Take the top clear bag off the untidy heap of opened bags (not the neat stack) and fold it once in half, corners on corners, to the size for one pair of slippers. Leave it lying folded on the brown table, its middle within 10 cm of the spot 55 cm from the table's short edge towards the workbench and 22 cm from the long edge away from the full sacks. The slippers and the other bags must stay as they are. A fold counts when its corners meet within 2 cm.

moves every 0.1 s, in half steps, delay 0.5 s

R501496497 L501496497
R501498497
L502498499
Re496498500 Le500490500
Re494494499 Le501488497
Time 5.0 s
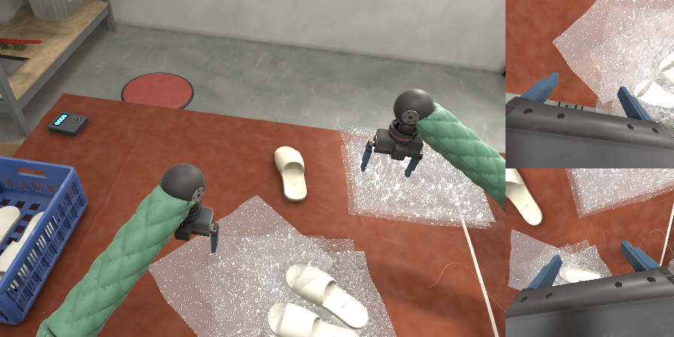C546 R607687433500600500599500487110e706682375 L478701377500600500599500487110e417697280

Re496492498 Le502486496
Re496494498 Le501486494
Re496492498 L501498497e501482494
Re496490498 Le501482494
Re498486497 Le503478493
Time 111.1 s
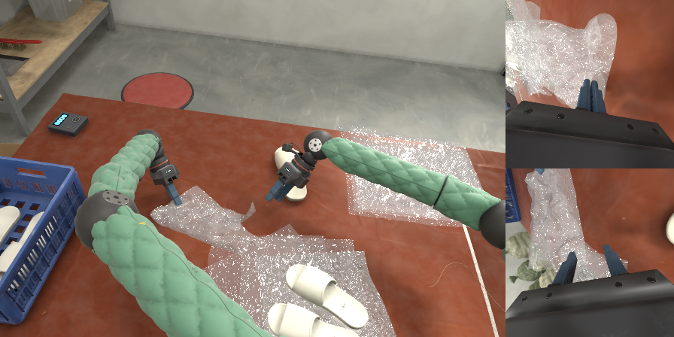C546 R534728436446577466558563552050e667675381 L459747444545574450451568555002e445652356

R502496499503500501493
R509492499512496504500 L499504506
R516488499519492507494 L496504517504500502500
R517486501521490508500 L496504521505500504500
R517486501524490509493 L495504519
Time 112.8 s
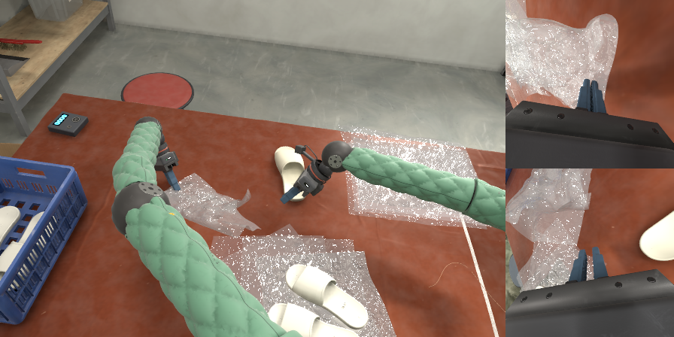C546 R541725436441580494537533587012e685673380 L456748460543577453448563558002e458658368

R505500492520494502500
L506500491
R499496498
hold
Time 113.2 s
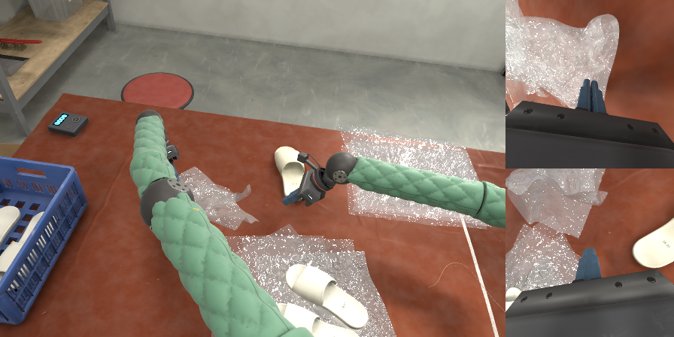C546 R542726434439579509528511595000e691671380 L455748468541579455447561559002e469663376

hold
hold
hold
R501496497 L507500489
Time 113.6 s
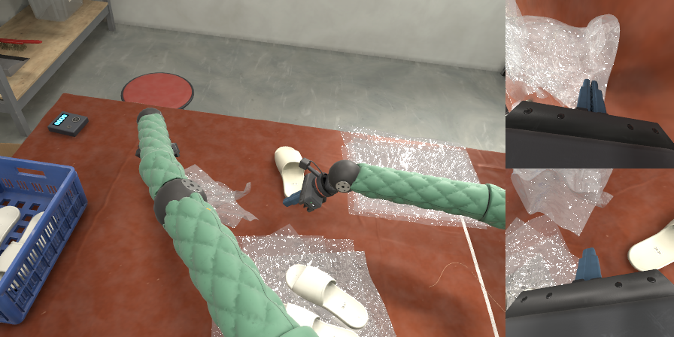C546 R543727434438576516525500597000e694671379 L455748469540580455447560559002e475666379

hold
hold
hold
hold
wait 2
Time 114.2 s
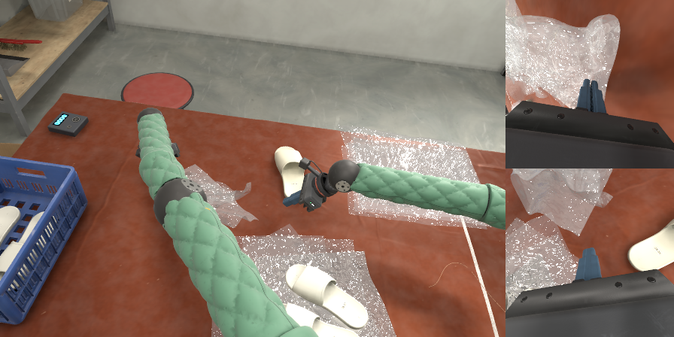C546 R543727434438576516525500597000e694671379 L455748469540580455447560559002e475666379

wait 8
L505498490
L504490488
L507482484
L507472481503498501500
L505464481
L502466485502500499514
L504480491500500500510
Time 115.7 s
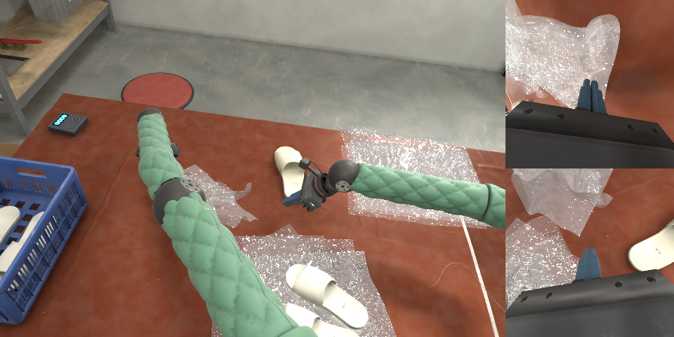C546 R543726434438576516525500597000e694671379 L455748470540580455447560559002e475666379

L504488495500500500519
L501492494
L501490494500500500522
L501490494
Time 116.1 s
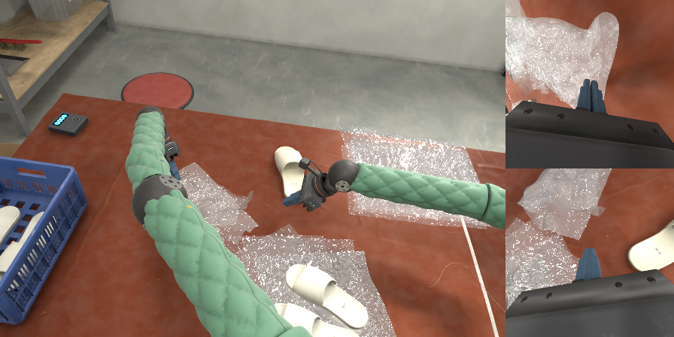C546 R542726434438577516525500597000e694670379 L456744467540581456446559560002e465658374

L498474501506500506500
L488440515517500516500
R500500496 L489420516519500516493
R495506491 L506426501512500509500
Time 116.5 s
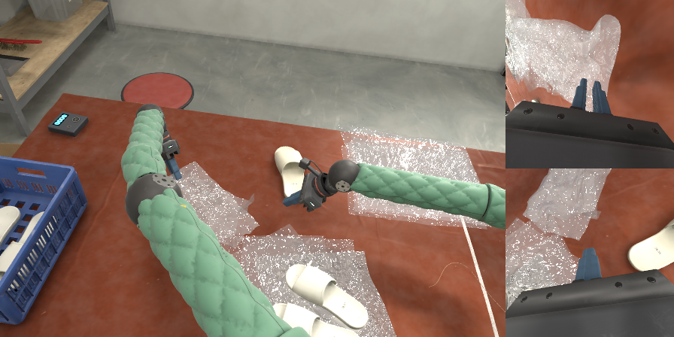C546 R543727434437576516525500597000e694671379 L456741467540580456446559560022e463656373

R489514490 L520442487504500502491
R487516490 L523446484
R487514490 L531452478500500500493
R488510491 L546464465
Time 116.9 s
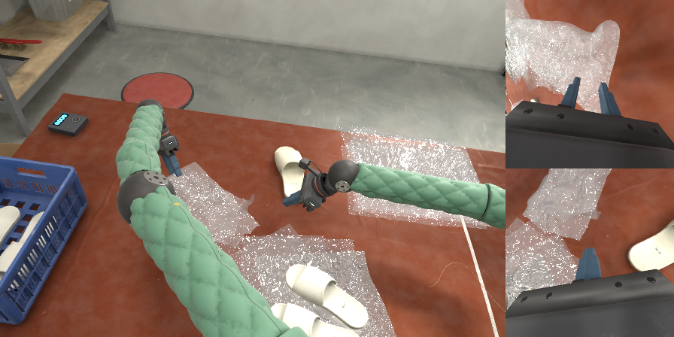C546 R542727434438577516525500597000e694670379 L455736469536585461443553563035e459650370

R488506491 L560472456500500500495
R488506491 L565476453
R486508492 L565478453499500498493e488492488
R486510492 L564478456e492490491
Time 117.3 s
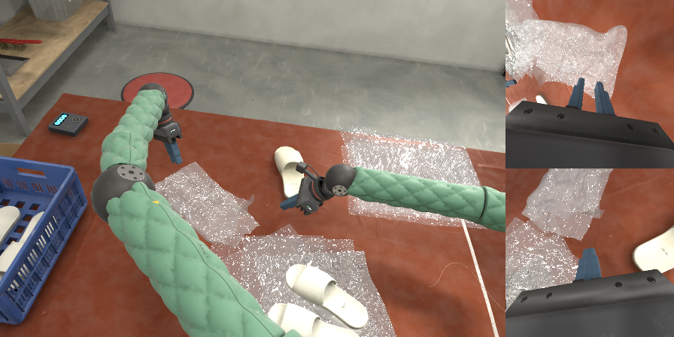C546 R540730432437576515525501597000e693673379 L458722468532588465441547566021e452641363

R489506493 L552480463
L525488480
R501498497
hold
